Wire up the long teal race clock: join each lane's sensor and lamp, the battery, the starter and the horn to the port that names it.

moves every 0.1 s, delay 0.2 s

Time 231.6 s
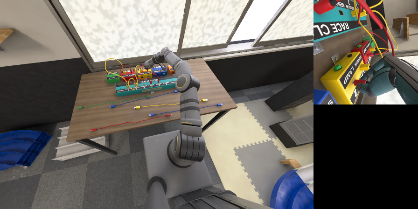C558 R481639422482587547403490480001t513529604i514549606m505537558e535591333

R501501500500500501500t503523490i504476488
R501503500499501503500t505533482i507467480
R502506500499502505500t505534481i507466478m500501498
R502508500499503505500
R503510500499503505500
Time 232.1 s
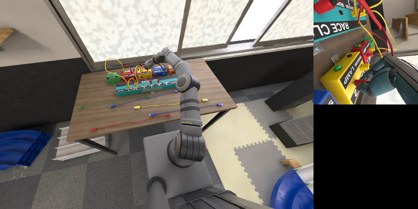C558 R481639422480586547403488480000t512530604i514549605m505537554e535591334

R503512500499503505500
R503513500498502505500
R502515501
R502513502499501502500
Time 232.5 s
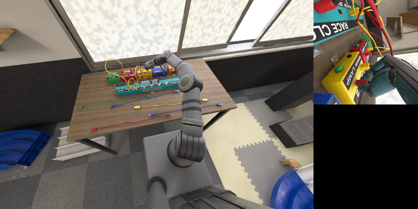C558 R482641423476585547403482484000t508532603i513549605m505538553e539591334

hold
R501510502
hold
hold
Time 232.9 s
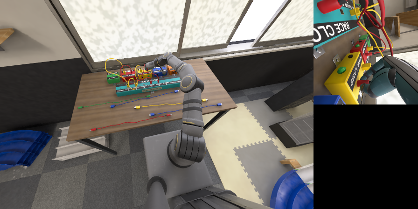C558 R482642422474584547404478485000t507532603i514549605m505538553e540592334

hold
hold
hold
R501503502t512528486i506470482
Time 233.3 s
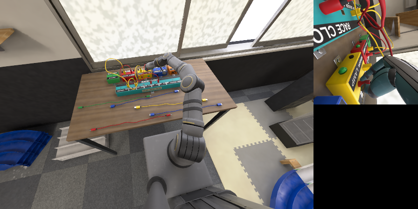C558 R482642422474585547404478485000t505533602i514547605m505538553e541592334

R501498501t510516494i503482492m500499504
R501497501t508495501i499503499m500497505
R502496501t508488502i499511500m500499505
R506491497t508487502i499512501
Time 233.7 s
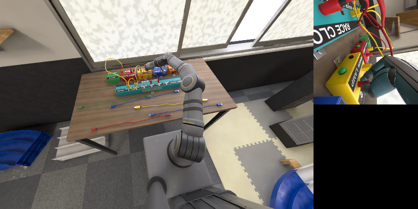C558 R482642421474585546403479485000t505532602i513547605m505537555e541591333

R512485493i499511501m500500502
R521479488t501496500i500504500m500500502
R531476486t499500500i500499500m500500502
R542476486i500498500m500500502
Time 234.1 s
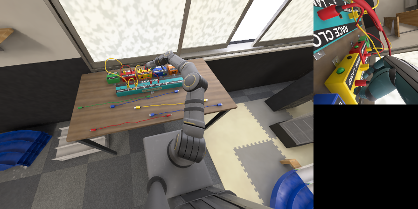C558 R484639420475585546403479485016t514519605i513560605m505536559e543589332

R551478486
R557480487m500501502
R560483485
R555484479
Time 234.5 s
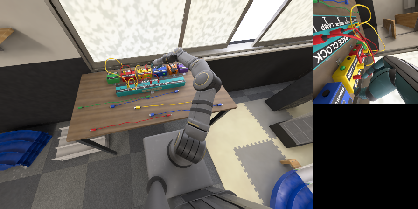C558 R498631415475585547403479485015t513520605i513559605m505536561e552581326

R549486471
R539487459
R529488449
R520489442499500500500
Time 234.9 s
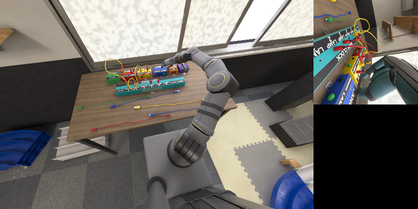C558 R517626408475585547403479485016t513520605i513559605m505537562e561575318

R511490439498501499500
R499493443495503499500
R485497449492505498500
R467502459488509498500
